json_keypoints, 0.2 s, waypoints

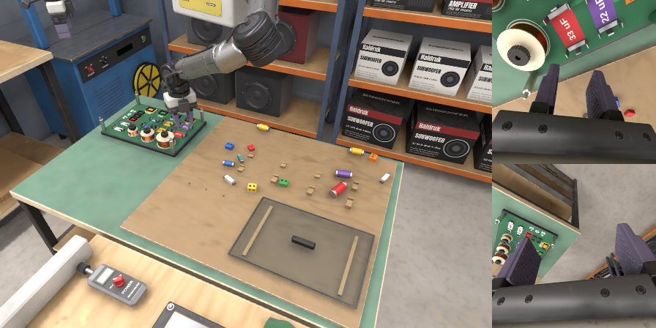R 420 -360 298, 0 1 -100, -57 -82 -1, 94. L 380 160 93, 1 0 -100, -89 45 0, 36. Base. Camera 1029 918 744, -60 -46 -66, -60 80 0
{"right": {"points": [419.8, -361.2, 417.8, 452.1, -313.4, 298.1, 387.6, -407.4, 297.4]}, "left": {"points": [379.1, 159.6, 213.3, 354.9, 172.3, 93.1, 404.9, 147.1, 93.4]}, "base": [0.0, 0.0, 0.000]}

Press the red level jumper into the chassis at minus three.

{"right": {"points": [419.5, -360.9, 417.4, 451.8, -313.2, 297.7, 387.4, -407.2, 297.1]}, "left": {"points": [367.3, 182.9, 213.3, 340.0, 187.0, 93.2, 395.4, 179.5, 93.4]}, "base": [0.0, -0.2, 0.000]}
